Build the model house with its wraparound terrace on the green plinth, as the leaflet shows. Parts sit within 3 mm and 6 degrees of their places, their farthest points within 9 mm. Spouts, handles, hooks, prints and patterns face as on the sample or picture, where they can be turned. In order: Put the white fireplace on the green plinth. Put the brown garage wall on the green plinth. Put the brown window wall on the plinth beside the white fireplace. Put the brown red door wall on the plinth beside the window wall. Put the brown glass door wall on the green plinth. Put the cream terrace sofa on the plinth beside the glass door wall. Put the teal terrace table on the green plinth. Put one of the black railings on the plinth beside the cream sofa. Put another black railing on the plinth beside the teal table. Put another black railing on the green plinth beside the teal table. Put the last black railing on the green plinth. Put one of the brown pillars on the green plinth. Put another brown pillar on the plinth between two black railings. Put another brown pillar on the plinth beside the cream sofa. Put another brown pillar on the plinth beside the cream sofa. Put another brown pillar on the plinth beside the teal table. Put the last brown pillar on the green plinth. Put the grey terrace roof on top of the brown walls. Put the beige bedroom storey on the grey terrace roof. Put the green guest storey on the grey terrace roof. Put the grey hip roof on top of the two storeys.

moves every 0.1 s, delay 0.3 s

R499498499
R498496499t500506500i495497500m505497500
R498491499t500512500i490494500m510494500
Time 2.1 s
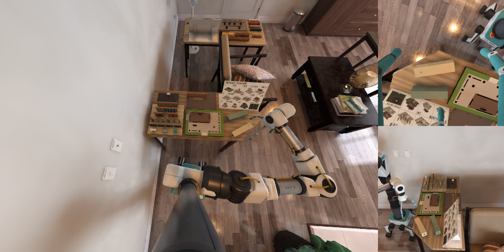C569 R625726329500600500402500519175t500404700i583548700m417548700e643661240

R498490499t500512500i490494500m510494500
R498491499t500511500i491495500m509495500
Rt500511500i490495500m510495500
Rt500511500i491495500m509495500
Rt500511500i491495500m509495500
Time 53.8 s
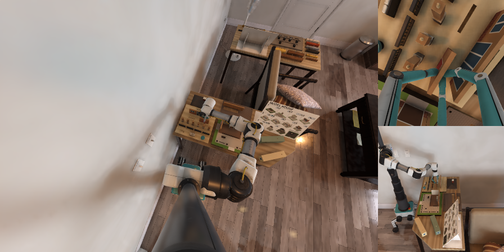C569 R536785377500600500533500594005t500488698i505505697m497505697e597688312

R499455499i488485493m512484492
R499455499
R499467499m511483493
hold
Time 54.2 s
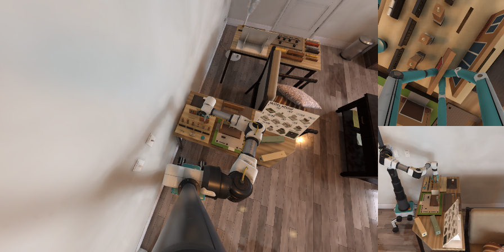C569 R536778377500600501533499594004t500488699i505505697m496505697e599683313

R499492499
hold
Ri489485494m510483493
hold
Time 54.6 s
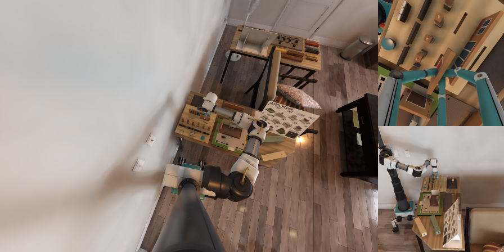C569 R536768377500600500533500594004t500487699i506504697m496505697e600679313

R499497499i490485493m509483493
R501490498500498500500i491485494m508483494
R506480496500496500500
R520471491500489500500i492485494m507483494
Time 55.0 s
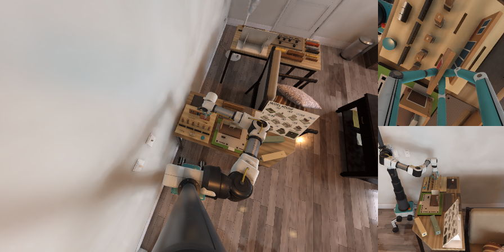C569 R536768377500600500533500594004t500487699i506504697m496504697e600679313

R535467485500482500500i493486495
R549471479499475500500t500520493m506483495e542476472
R558476476499470500500i494485495
R563484473499467499500
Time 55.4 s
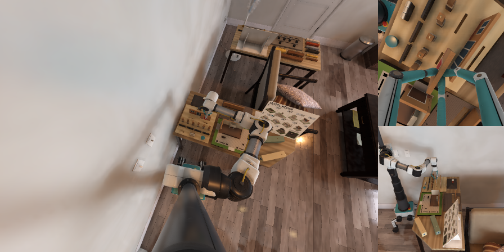C569 R541761375500600500524500597005t500487699i506504697m496504698e606675310

R565488473499466499500t500519494i485491493m515490492
R566492472499466499500
R566494473499466499500t500518494i486492494m514490493
R566495473499465499500t500516494i488490494m512489493e534486453
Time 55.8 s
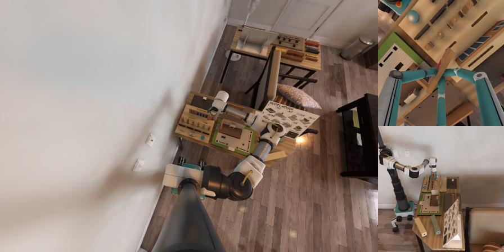C569 R560755368500600500492500600005t500486699i506504697m496504698e619669299

R566496473499465499500t500514495i489490494m511489494
R566497472499465499500i490491494m510489494
R566499472499465499500t500513496i490491495m509490495
R564501473499466499500
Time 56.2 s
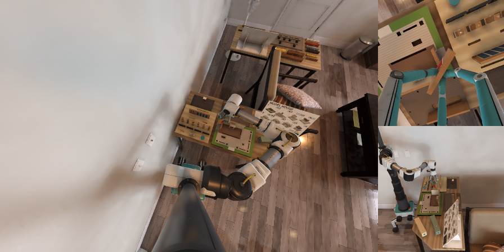C569 R578754361501600500461500592005t500488699i505505698m497505698e630665285

R563505475499467499500t500514495m510489494
R559512477498469499500
R556520479499471499500
R549528482499474500500
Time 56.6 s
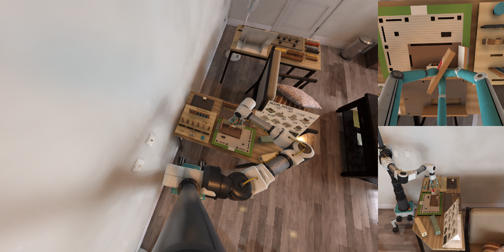C569 R598754354501600500430501572005t500487699i506505697m496505698e637663271

R542536486499478500500e504505484
R533542490500483499500e501508493
R524546494500487499500e498512502
R515543497e497513504
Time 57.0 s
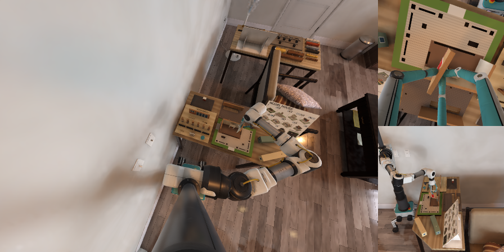C569 R615760348502600499412502548005t500487699i506505697m497505698e639664263

R508537499e496513507
R503524500
R500513500500499500500i490490495m509488494
hold
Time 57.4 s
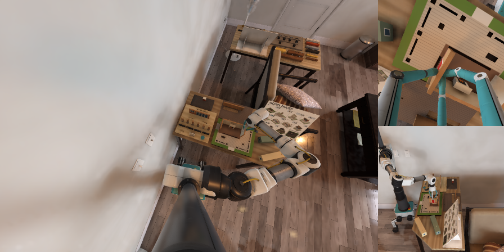C569 R623774346502600498406503535005t500487699i506505697m497505698e638667264

R499500499
hold
hold
R499498501499500498500t500515495i489490494m510488494
